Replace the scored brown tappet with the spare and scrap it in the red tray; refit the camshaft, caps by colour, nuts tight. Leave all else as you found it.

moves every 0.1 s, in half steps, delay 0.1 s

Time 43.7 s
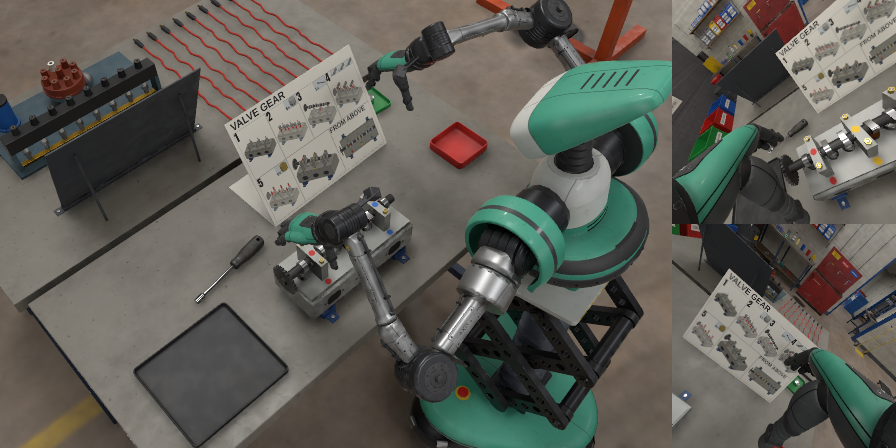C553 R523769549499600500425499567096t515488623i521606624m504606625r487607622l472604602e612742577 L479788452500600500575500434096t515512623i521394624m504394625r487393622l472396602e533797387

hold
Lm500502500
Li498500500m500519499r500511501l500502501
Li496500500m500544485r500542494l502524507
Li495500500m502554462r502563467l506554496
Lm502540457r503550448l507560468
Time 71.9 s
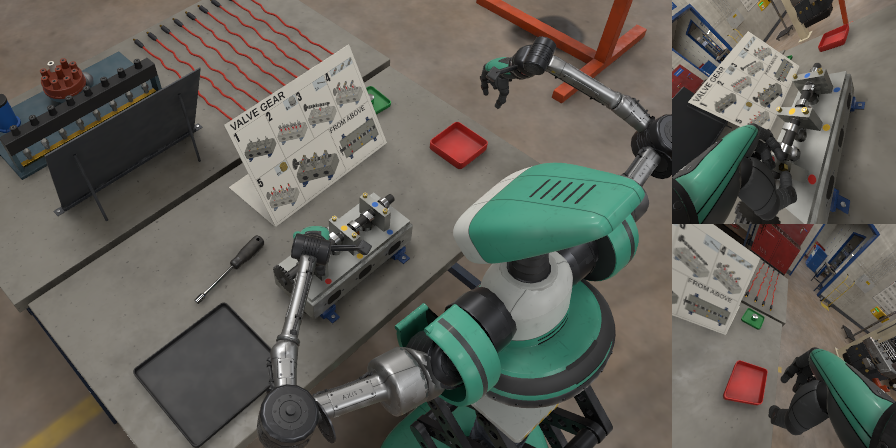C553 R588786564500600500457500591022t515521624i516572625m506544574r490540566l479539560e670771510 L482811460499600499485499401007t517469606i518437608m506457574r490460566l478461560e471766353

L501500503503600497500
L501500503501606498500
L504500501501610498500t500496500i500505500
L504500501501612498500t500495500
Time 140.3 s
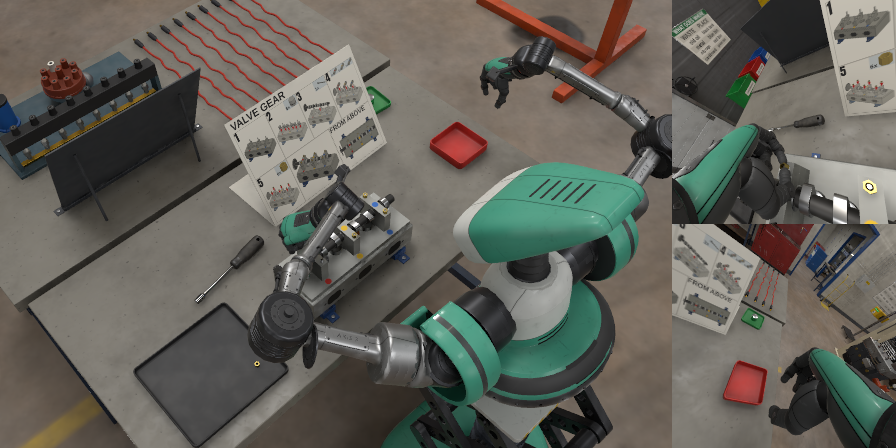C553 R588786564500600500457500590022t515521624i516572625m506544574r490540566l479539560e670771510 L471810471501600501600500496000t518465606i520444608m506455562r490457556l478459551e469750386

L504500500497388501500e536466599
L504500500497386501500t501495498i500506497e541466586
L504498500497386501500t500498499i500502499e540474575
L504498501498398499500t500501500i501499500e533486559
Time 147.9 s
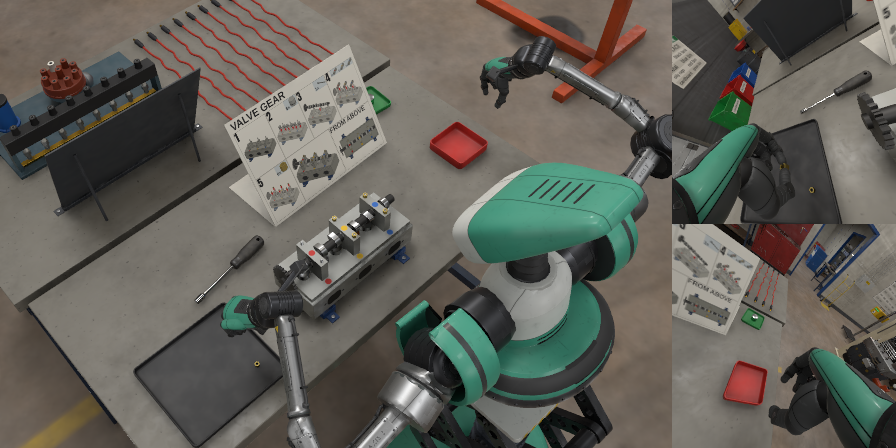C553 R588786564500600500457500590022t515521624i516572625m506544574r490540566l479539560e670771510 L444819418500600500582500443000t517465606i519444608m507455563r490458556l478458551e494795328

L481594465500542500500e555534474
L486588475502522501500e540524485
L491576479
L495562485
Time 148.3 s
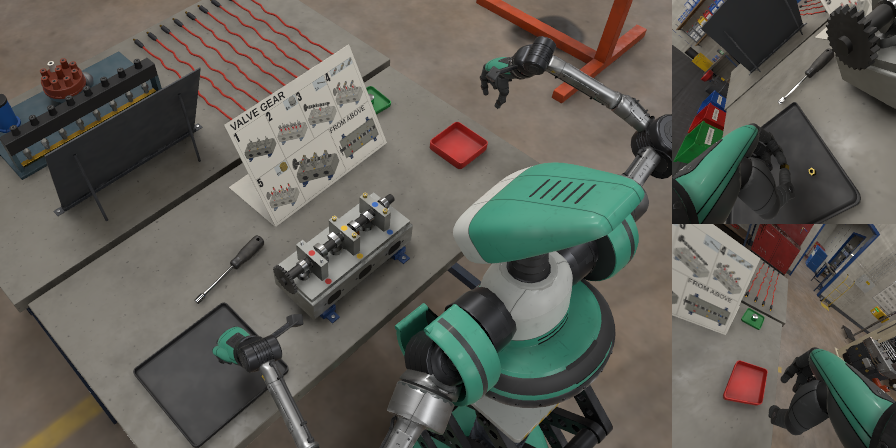C553 R588786564500600500457500590022t515521624i516572625m506544574r490540566l479539560e670771510 L440838412500600500569500428000t517465606i519444608m507455563r490458556l478458551e503800323

L496550492500500500500e504482491
L499532497e496474492
L500516500e495480496
hold
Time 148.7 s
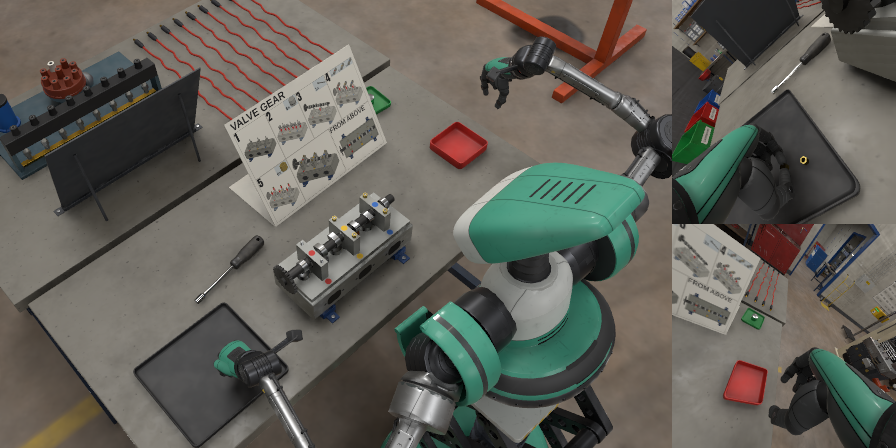C553 R588786564500600500457500590022t515521624i516572625m506544574r490540566l479539560e670771510 L440845411500600500569500427000t517465606i519444608m507455563r490458556l478458551e503796322

hold
hold
L500510500
L500518500e496490499
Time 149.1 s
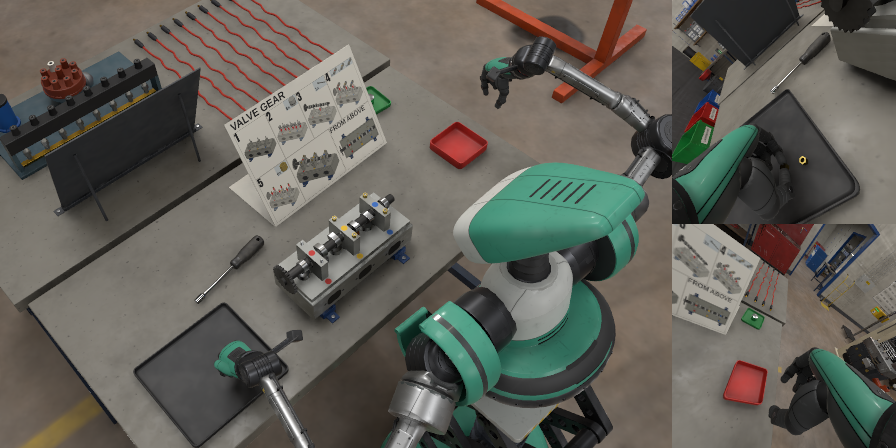C553 R588786564500600500457500590022t515521624i516572625m506544574r490540566l479539560e670771510 L440846411500600500569500428000t517465606i519444608m507455563r490458556l478458551e503796322

L500518500e494484498
L501512498t501497499i501504497r500499500e497484497
L500504500500504500500t500499500i500501499
L500500500500506500500t500501500i500499500r500501500
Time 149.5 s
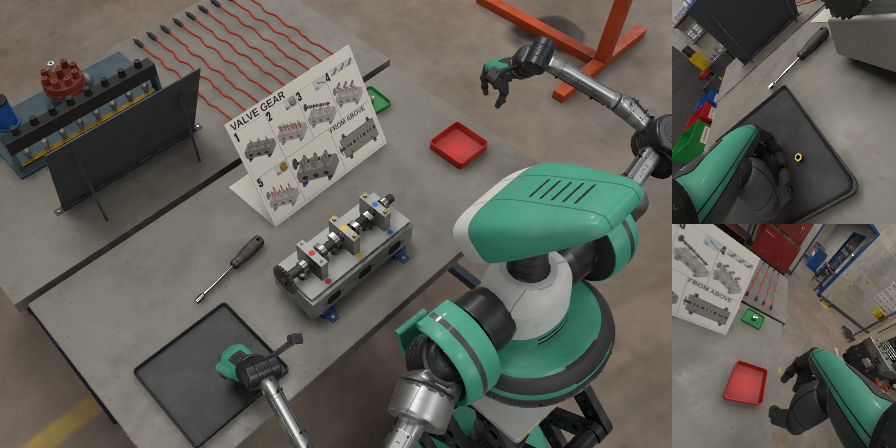C553 R588786564500600500457500590022t515521624i516572625m506544574r490540566l479539560e670771510 L440849411500600500569500427001t518465606i519444608m507455563r490457556l478458551e502794322

L500500500500502500500t500501500i500499500r500501500
L500498500500496500500t500502500i500498500
L500498500500494500500t500503500i500498500
Lt500505501i499496500
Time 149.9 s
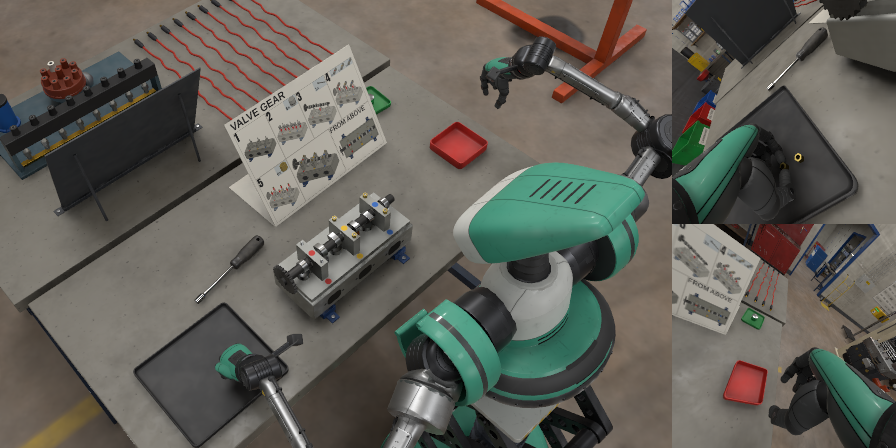C553 R588786564500600500457500590022t515521624i516572625m506544574r490540566l479539560e670771510 L440849411500600500569500427004t517468606i519442608m507455563r490458556l478458551e502793322

Lt500502500i499495500m500501504r500501502l500501501
Lm500500506r500501506l500501503
L500496500t500499500m500500506l501503504
L500476500t500499500m500500506l501501505
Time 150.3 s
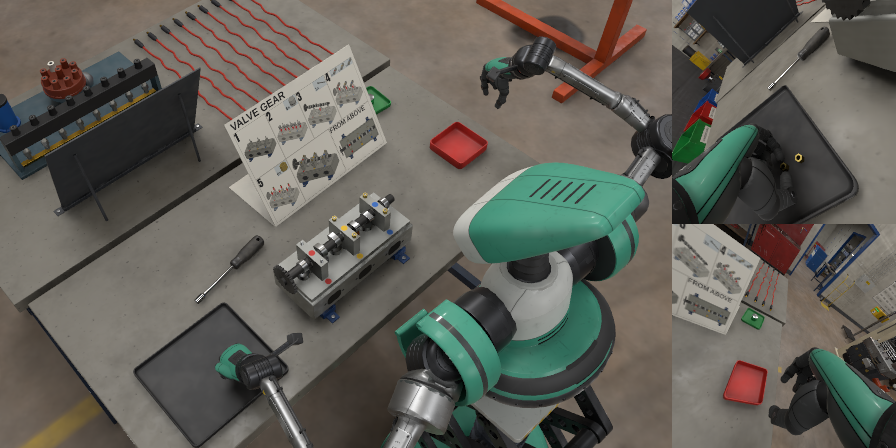C553 R588786564500600500457500590022t515521624i516572625m506544574r490540566l479539560e670771510 L440849411500600500569500428008t517470606i518437608m507456568r490459560l478460553e502793322

L502454501m500501505r500500502
L509432505r500500502l500500503e499502502
L514414514500502500500r500500502e495502502
L519402522500510500500m500500501r500500502l500500502e485496507
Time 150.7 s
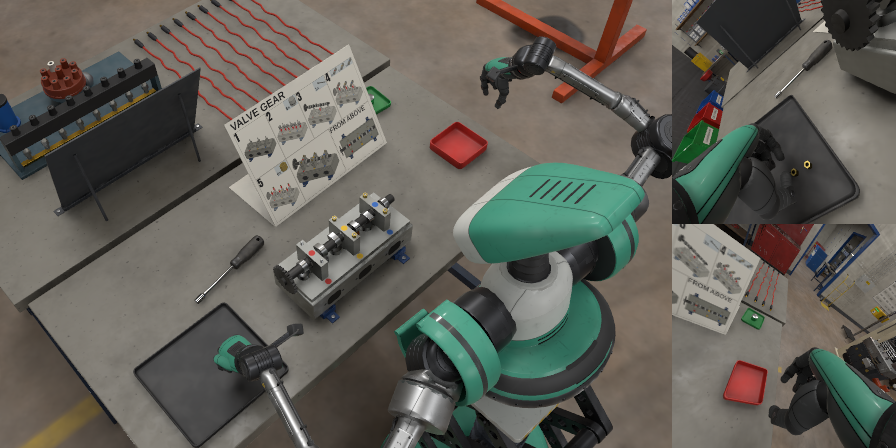C553 R588786564500600500457500591022t515521624i516572625m506544574r490540566l479539560e670771510 L441835412499600500569501427008t517469606i518437608m507457573r490459564l478461558e502793322

L524400528498524499500r500500502e471490515
L526400533498550499500e463488518
L532404540501572498500e450478530
L543412550501582498500e445466533
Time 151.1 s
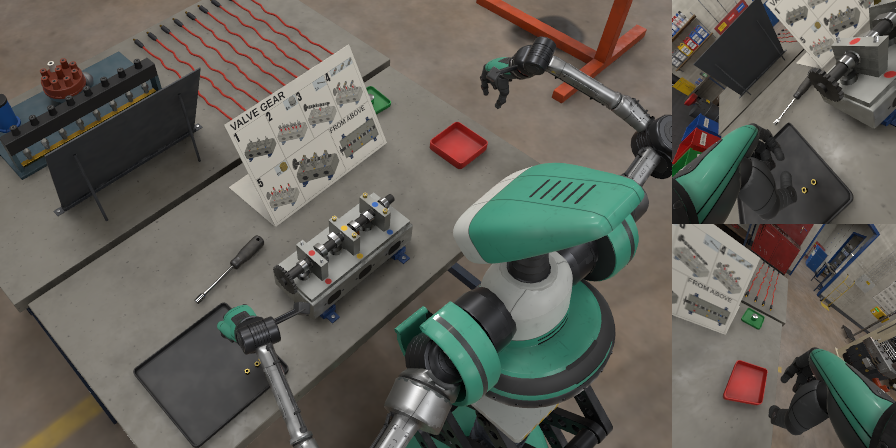C553 R588786564500600500457500590022t515521624i516572625m506544574r490540566l479539560e670771510 L447814419499600500541500409007t517469606i518437608m507457574r490459566l478461559e494790326

L554428561500584500500e436454545
L563448573500584500500
L569470579501584498500
L572482582501584498500
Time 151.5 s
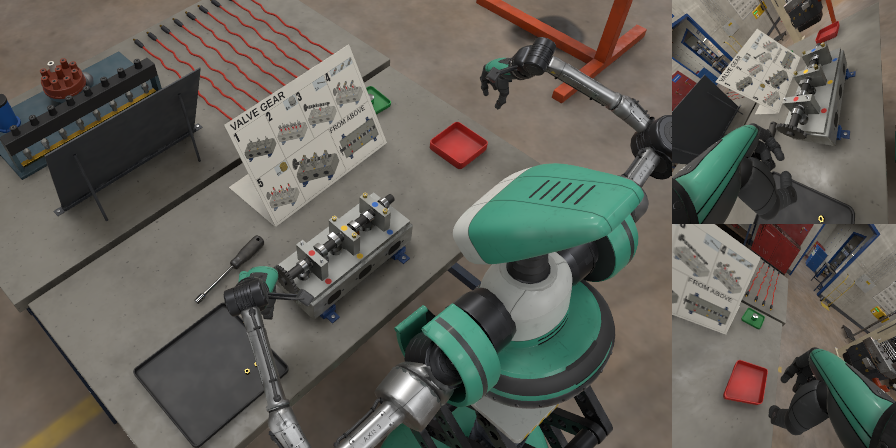C553 R588786564500600500457500591022t515521624i516572625m506544574r490540566l479539560e670772510 L460802433499600500481500402007t517469606i518437608m507457574r490459566l478461559e481779336

L575496584501584498500
L575500584501584498500e450426594
L575502584501584498500
L575500584501584498500
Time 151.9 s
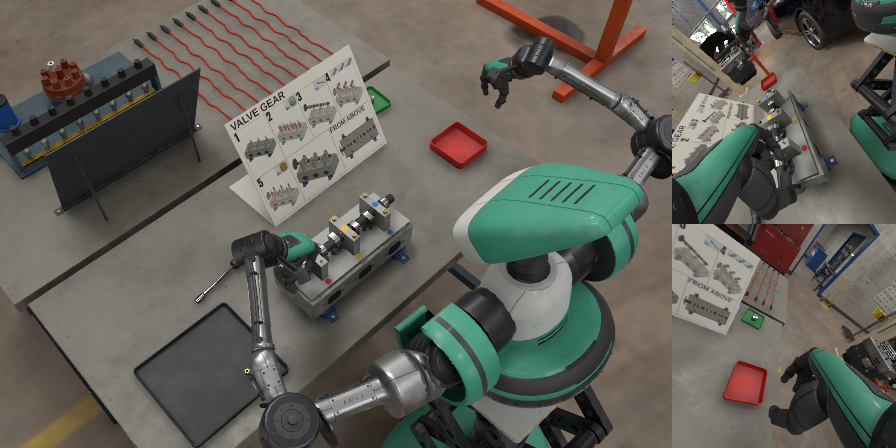C553 R588786564500600500457500590022t515521624i516572625m506544574r490540566l479539560e670771510 L475801449499600500432499426007t517469606i518437608m507457574r490459566l478461559e472768350

L576504582501584498500
L573500579503582499500
L569502573503582499500e499470640
L562504564500582500500e512476639
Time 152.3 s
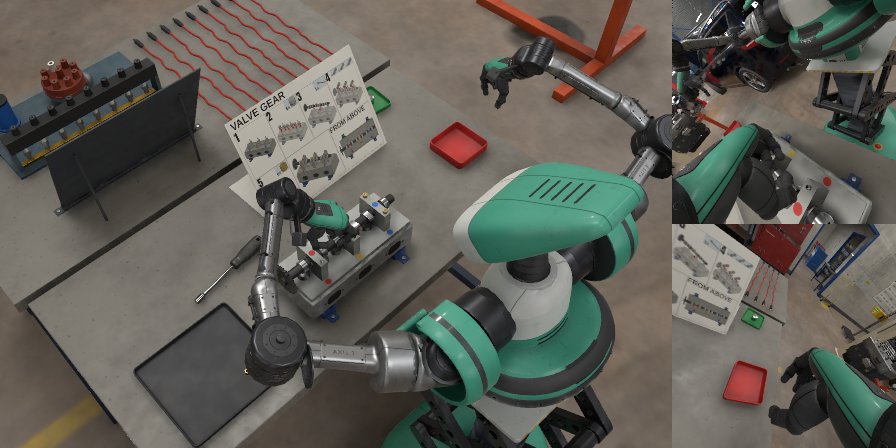C553 R588786564500600500457500591022t515521624i516572625m506544574r490540566l479539560e670771510 L493802468500600500401500488007t517469606i518437608m507457574r490459566l478461559e467756386

L552508554500582500500e520494629
L539518538500582500500e524506607
L523526524500576500500e525508586
L509518510502548501500
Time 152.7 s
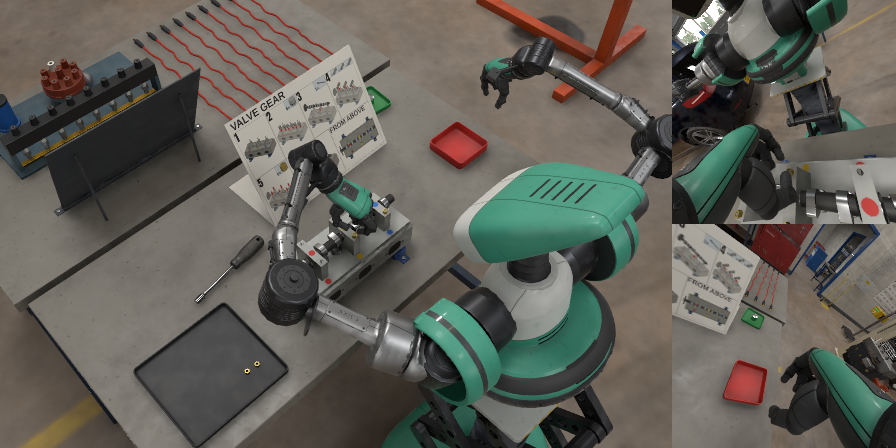C553 R588786565500600500457500591022t515521624i516572625m506544574r490540566l479539560e670771510 L502805477500600500411500546007t517469606i518437608m507457574r490459566l478461559e472756410

L502510501502518501500
hold
hold
L500500500
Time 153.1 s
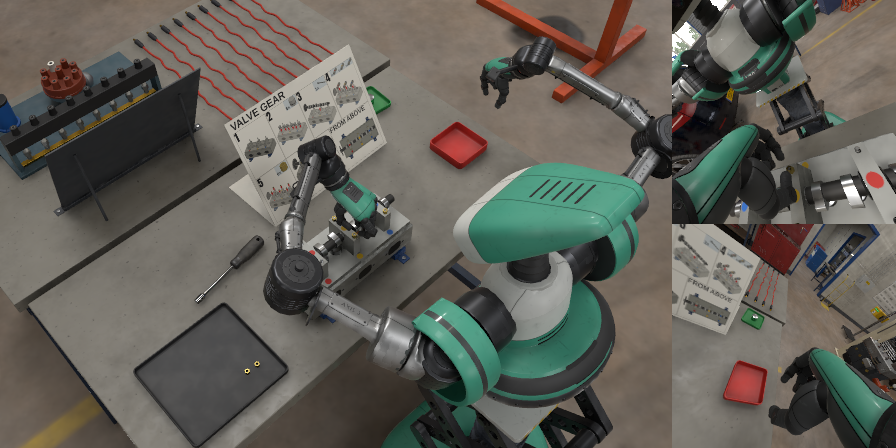C553 R588786564500600500457500590022t515521624i516572625m506544574r490540566l479539560e670771510 L502807477500600500415500553007t517469606i518437608m507457574r490459566l478461559e473756412

hold
hold
hold
L500510500
L502520501498500499500
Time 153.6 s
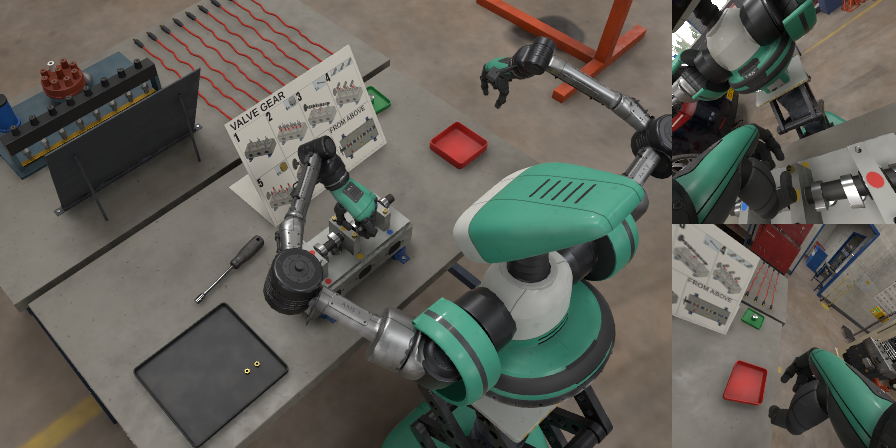C553 R588786564500600500457500590022t515521624i516572625m506544574r490540566l479539560e670771510 L502807477500600500415499553007t517469606i518437608m507457574r490459566l478461559e472757412

L502520501
L502514501t500497500i500503500
L500508500500494500500t500495500i501505500
L500502500500490500500i501505500
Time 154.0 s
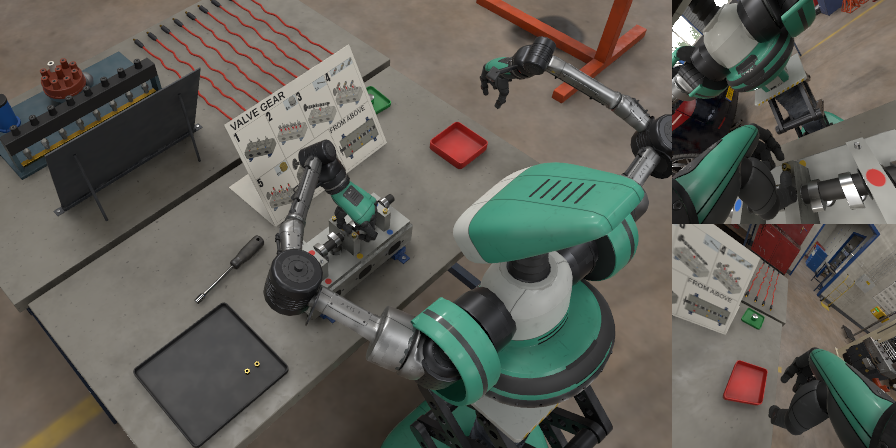C553 R588786564500600500457500590022t515521624i516572625m506544574r490540566l479539560e670771510 L502811477500600499415500553007t517469606i518437608m507457574r490459566l478461559e472758413

L500498500500492500500t500501500i501505500
Lt500503500i500505500
Li500505500
Lt500498499i500502498
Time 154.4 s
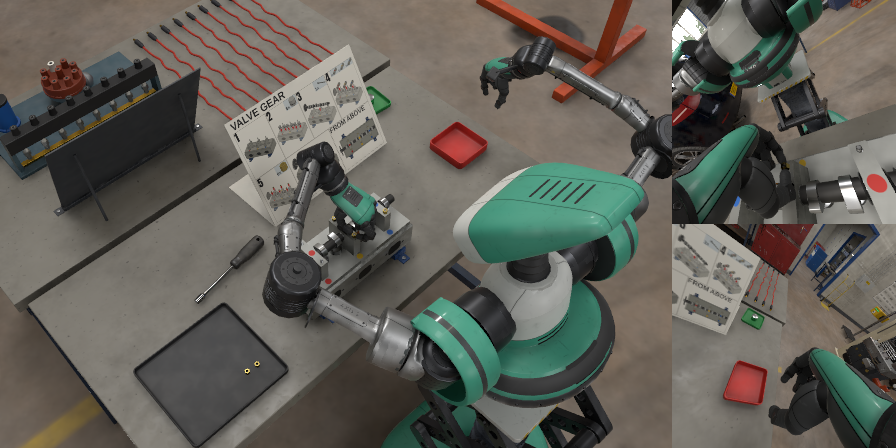C553 R588786564500600500457500590022t515521624i516572625m506544574r490540566l479539560e670771510 L502811477500600499413500549003t517468606i518444609m507457574r490459566l478461559e472758412

Lt501495498i501503497m500500497r500500497l501500498
L498500499500484500500t501496498
L498500499502440501500t501496499i501504498m500500497r500500497l501500497e482494451
L496500499502404501500t500497499m500500497r500500497
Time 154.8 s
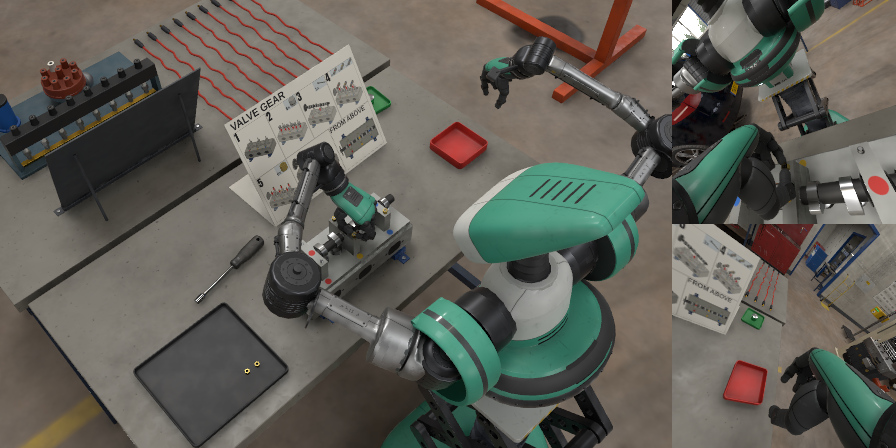C553 R588786564500600500457500590022t515521624i516572625m506544574r490540566l479539560e670771510 L502811477500600499411500545000t518466606i519444607m507457572r490459564l479461558e471759411

L494498498500390500500t500496499i500505498m500500497l501500498e479490402
L494498498500388500500t501495498i501506498m500500497r500500497l500500498
L496498499502388501500i501507497m500500497l500500498e497478401
L497500497503390499500t501494497i501507496m500500497r500499497l500500498
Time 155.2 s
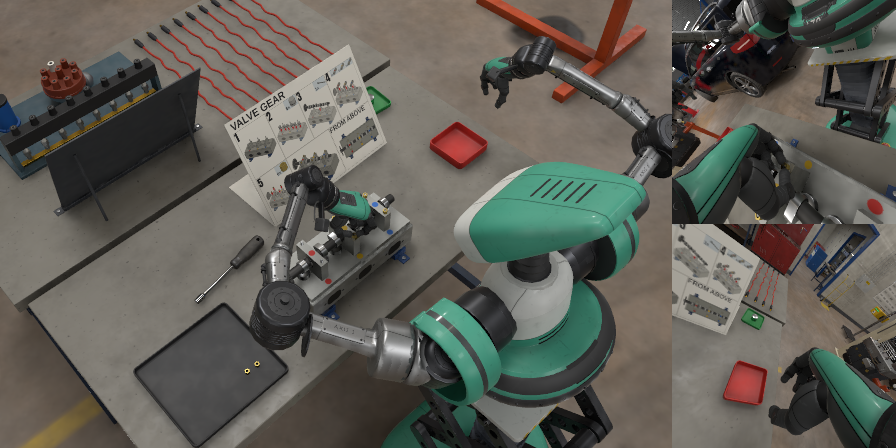C553 R588786564500600500457500590022t515521624i516572625m506544574r490540566l479539560e670771510 L501811478499600499408499461000t517465606i519444608m507456568r490460560l479460555e467755387

L497500497501398498500i501508496m500500497l500499498
L500498496500404500500m500500497r500499498l500499498e518458445
L500498496502412501500m500499498r500499498
L501498496502420501500l500499499
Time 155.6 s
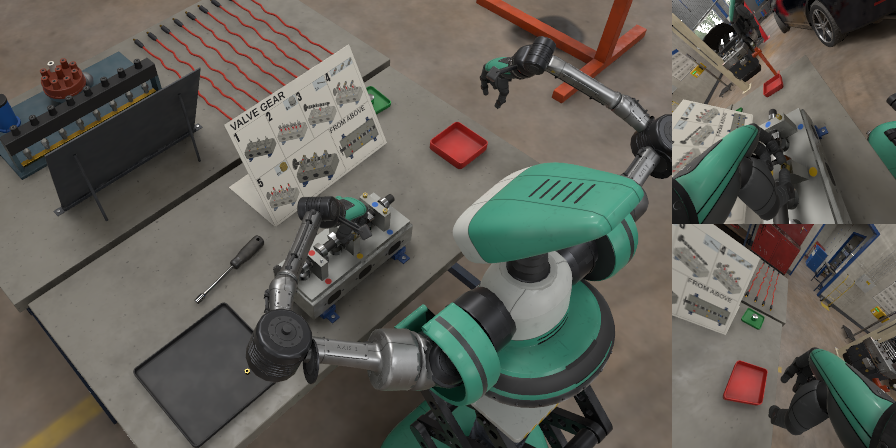C553 R588786564500600500457500590022t515521624i516572625m506544574r490540566l479539560e670771510 L500811477500600499451499413000t517465606i519445608m507456564r490459558l478460552e469750377

L501500496499422502500e523454496
L501500496499420502500t502494497i502508495r499499499l500499499e511478511
L503500497499418502500e498498523
L503500497499412502500e498492544
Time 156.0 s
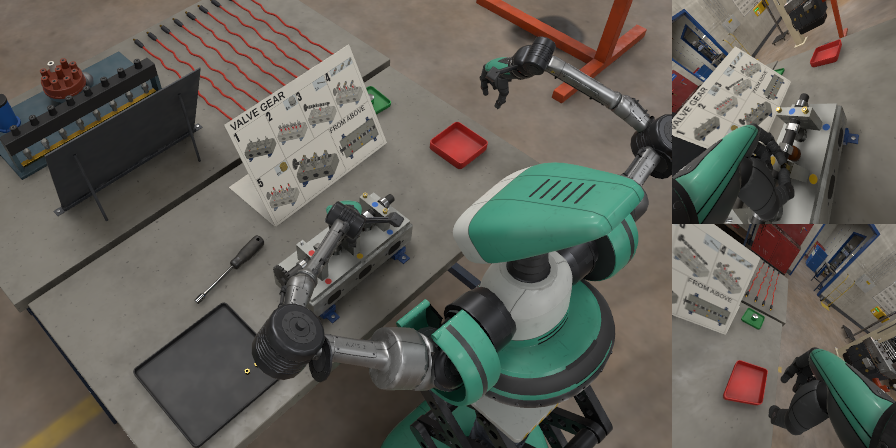C553 R588786564500600500457500590022t515521624i516572625m506544574r490540566l479539560e670771510 L500811477500600500516500401000t517465606i519444609m507455563r490458556l478458551e473742376

L505500498499402502500
L507498498499392502500
L507500498499388504500e545446609
L507500498497388503500
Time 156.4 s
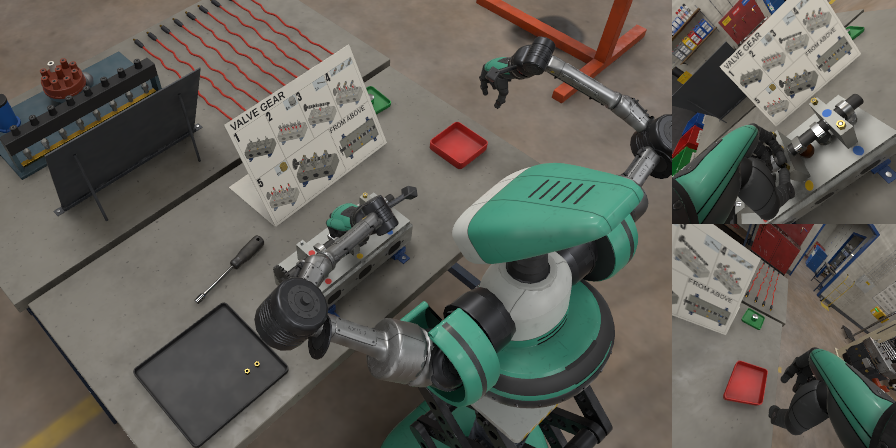C553 R588786564500600500457500590022t515521624i516572625m506544574r490540566l479539560e670771510 L500811476501600500571499430000t517465606i519444608m507455563r490457556l478458551e475737388

L506500500497388501500e552472607
L506500500499388502500
L506500502499388504500e552490588
L506500502497388501500t501497499i500505497
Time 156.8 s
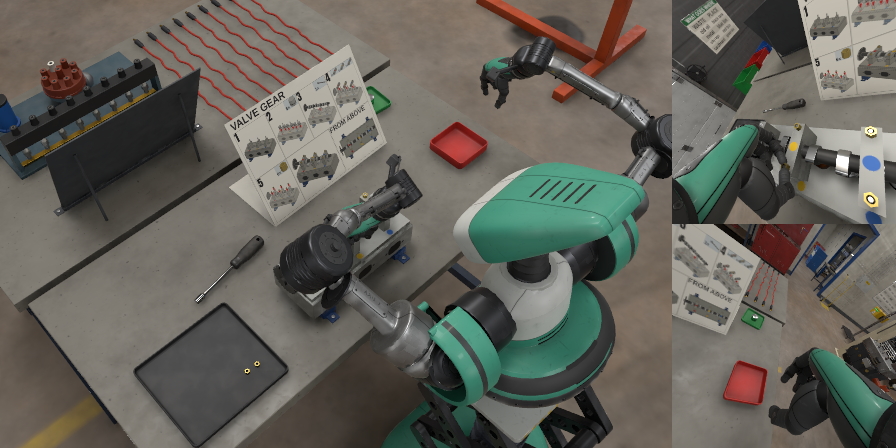C553 R588786564500600500457500590022t515521624i516572625m506544574r490540566l479539560e670771510 L501811476501600501600499505000t517465605i520444608m507455563r490457556l478458551e485731409

L505500504497388501500t500499500i500501500e533512561
L505500504498406499500t500501500i500499500
L503500503500448500500t500502500i500499500
L502500501500500500500t500503500i500498500
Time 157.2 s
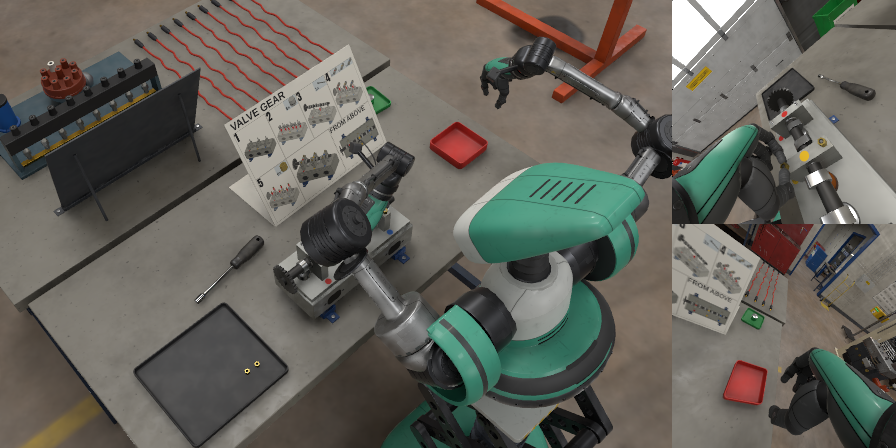C553 R588786564500600500457500591022t515521624i516572625m506544574r490540566l479539560e670771510 L502811476500600500564500577001t517465606i519442609m507455563r490457556l478458551e493733422

L501500498498558499500t500503500i500498500
L499498497500596500500t500503500i500494499m500501503r500501502l500501502e488480459
L498498499500610500500t500501500i499494499m500500506r500501504l500501503
L496498499500612500500i499496499m500500506r501503505l501502506e469488429
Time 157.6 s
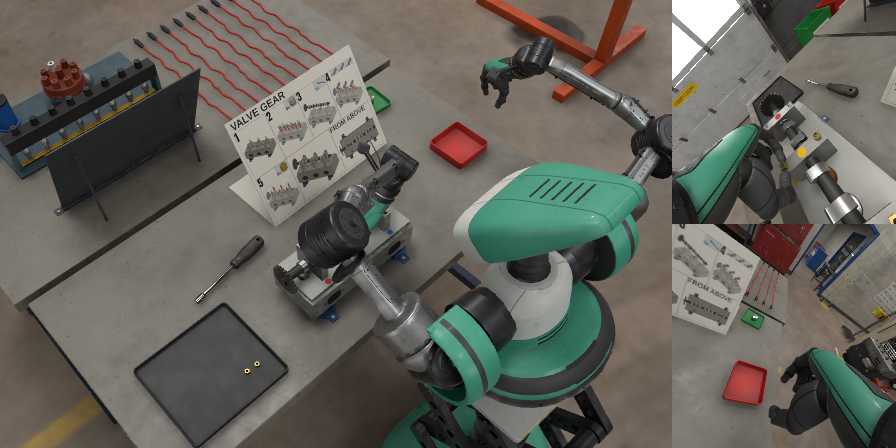C553 R588786564500600500457500590022t515521624i516572625m506544574r490540566l479539560e670771510 L502811476500600500592500540007t517469606i519438608m507456565r490458557l478459552e489730415

L496500500501614498500t501500501i499500500m499500506r500501506l501501504
L497500501501614498500m499501505r500500504l500499503e452512405
L497498501503612499500r500499503l500500502
L500498500503612499500m500500502r500500502e452542394
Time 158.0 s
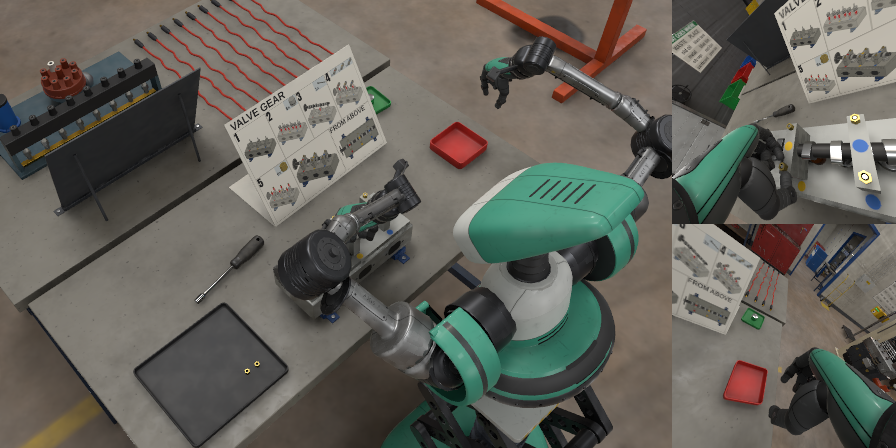C553 R588786564500600500457500590022t515521624i516572625m506544574r490540566l479539560e670771510 L501811476501600499595499467008t517469606i518436608m506457572r490460563l478460557e482731401

L500500500501612498500r500500502e449566396
L499498502503608499500l501500501
L495500502503600499500r500500501l501500501
L497500503503594499500m500500501
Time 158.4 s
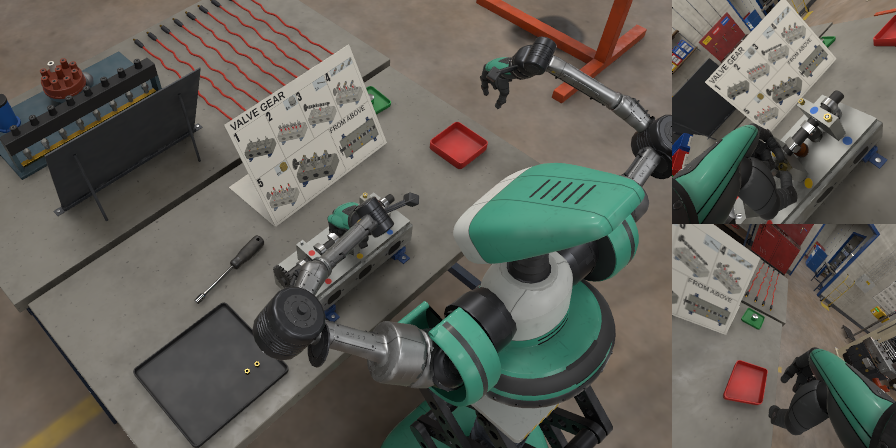C553 R588786564500600500457500590022t515521624i516572625m506544574r490540566l479539560e670771510 L501810477499600499532499405008t518469607i518436608m506457574r490459565l479460559e471746377

L499500504501588496500l500501501e480558473
L499500504501586496500e478568496
L499500504501588496500e477576517
Re498498499 L497502501499596497500e480572535
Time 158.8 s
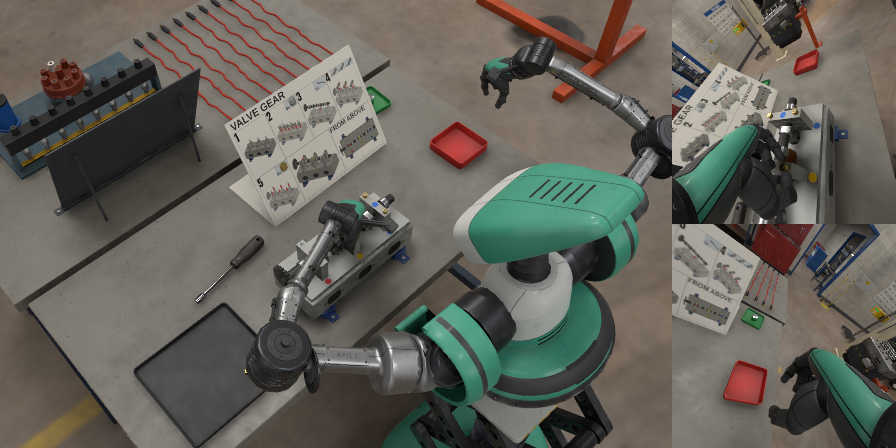C553 R588786564500600500457500590022t515521624i516572625m506544574r490540566l479539560e670771510 L501810477499600500474499403008t518469607i518436608m506457574r490460566l479461560e467755374

L500502500499604497500
L504500501500610496500
L506500502499612497500t500497500i500503500
L504500500499614497500t500495500i501505500e509512602
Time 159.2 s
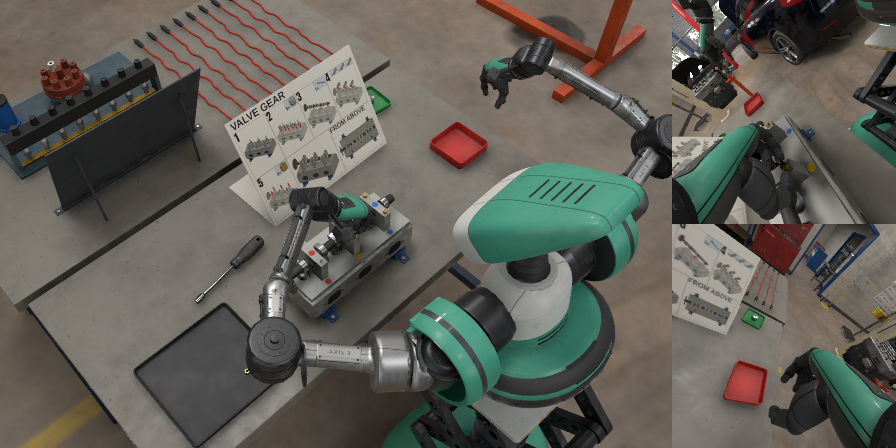C553 R588786564500600500457500590022t515521624i516572625m506544574r490540566l479539560e670771510 L501811477499600500410499456008t518469607i518437608m506457574r490460566l479461560e465768390

L504500500499614497500i501505500
L505500498498614499500i501505500e525500599
L505500498498602499500t500503500i500505500
L503498499496562500500i500505500
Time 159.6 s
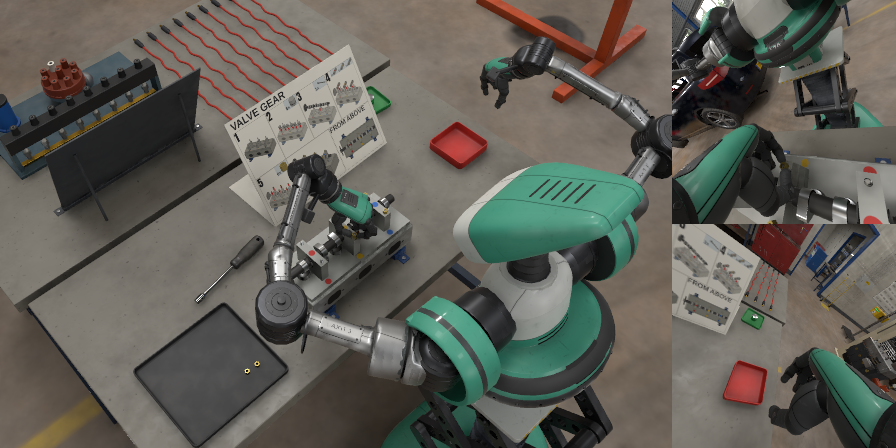C553 R588786564500600500457500591022t515521624i516572625m506544574r490540566l479539560e670771510 L502811477500600501407500537001t518466607i519443608m506457574r490460566l479461560e469769410

L503498499496522500500t500500499i500501499
Lt500495498i501503497m500500498r500500498l500499498
L498500499t500492496i501506495m500500497r500500497l501500497
L498500499500488500500m500500497r500500497l501499497
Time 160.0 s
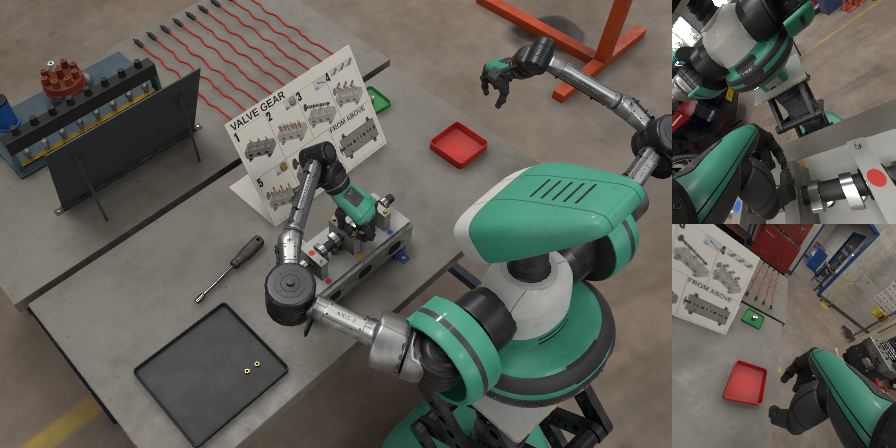C553 R588786564500600500457500590022t515521624i516572625m506544574r490540566l479539560e670771510 L502811477500600500415500553001t518466606i519444607m506457573r490460565l478461559e470769413

L500500500500448500500t501493497i501507497m500500497r500500497l501499497e485494460
L497500501499410502500m500500497r500500497
L496498500499392502500m500500497r500500497l500500498
L496500499500386500500m500500497r500500497l500500498e480494399
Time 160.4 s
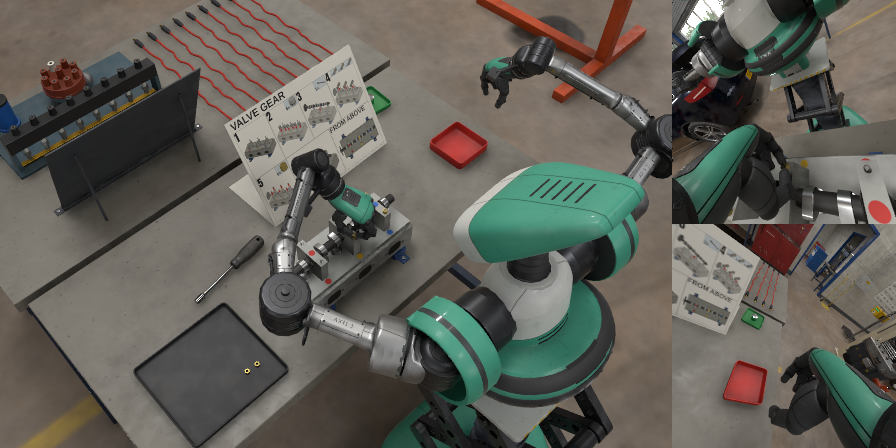C553 R588786564500600500457500590022t515521624i516572625m506544574r490540566l479539560e670771510 L502811477499600499401499511000t517465606i519445607m506457569r490460561l479460555e466768400

L494500498502386501500m500500497l500500498
L496500499502388501500m500500497r500499497l500499498
L497500497502392501500e503480418
L497500497501394498500m500499497l500499498
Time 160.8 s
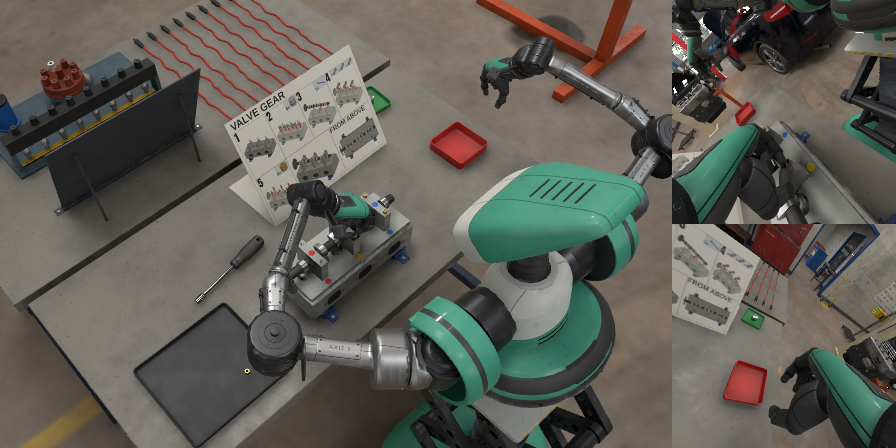C553 R588786564500600500457500590022t515521624i516572625m506544574r490540566l479539560e670771510 L501811477499600499419499442000t517465606i519445608m506457566r490459558l479459553e465767384

L500500496501400498500
L501498496500404500500r500499499
L501498496499404502500
L503500497499402502500e505466521
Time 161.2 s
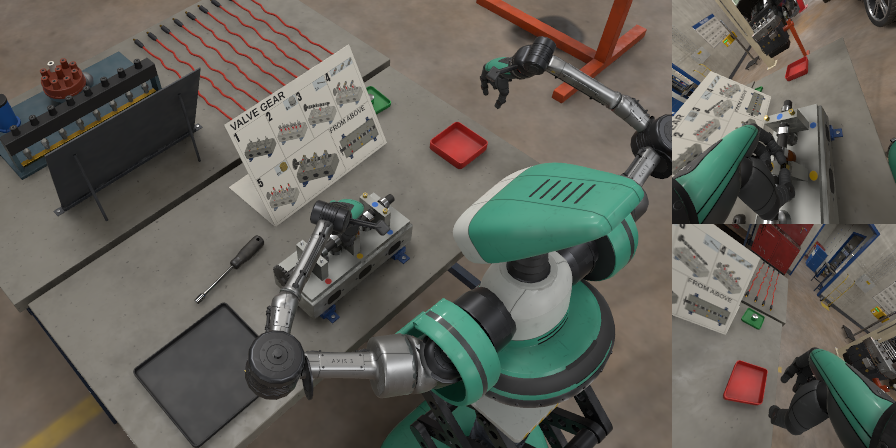C553 R588786564500600500457500590022t515521624i516572625m506544574r490540566l479539560e670771510 L500811477501600499480499402000t517465606i519444608m506456563r490459557l478459551e466762374

L503500497499400502500
L503500497499394504500
L505500498499390504500e519446599
L505500498499388504500
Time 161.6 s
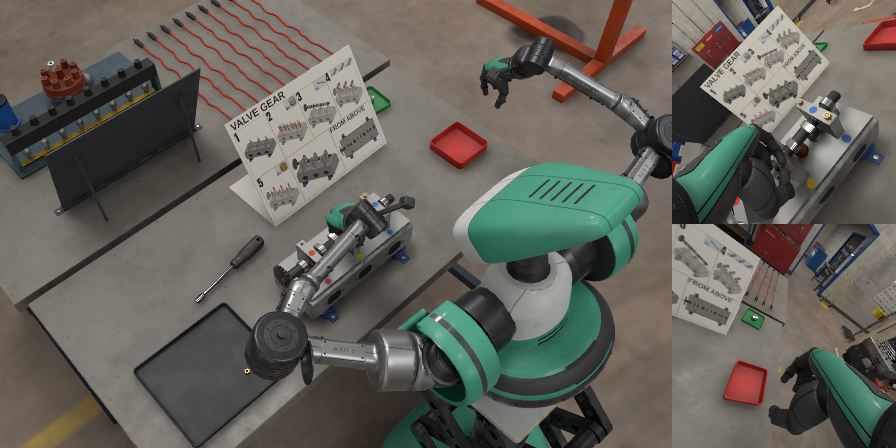C553 R588786564500600500457500590022t515521624i516572625m506544574r490540566l479539560e670771510 L500810476501600500561499420000t517465606i519444608m506456563r490458556l478458551e468752388

L505500498499386504500
L507500498497386503500e541470614
L506500500497386501500e559450599
L506500500497386501500e581428586
